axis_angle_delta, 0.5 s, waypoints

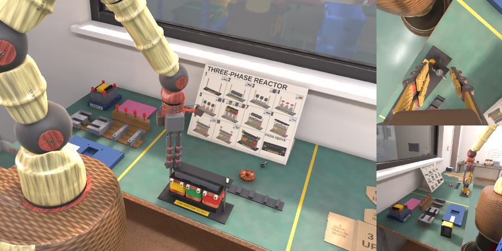R 340 -178 160, 0 0 -100, 76 65 0, 47. Base. Camera -445 -601 878, 75 35 -56, 46 -89 6

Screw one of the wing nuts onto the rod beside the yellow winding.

position: 0.0 0.0 0.0; rotation: 0.01 0.03 1.00 3.9; gripper: 0.7
base: 0.0 0.0 0.0
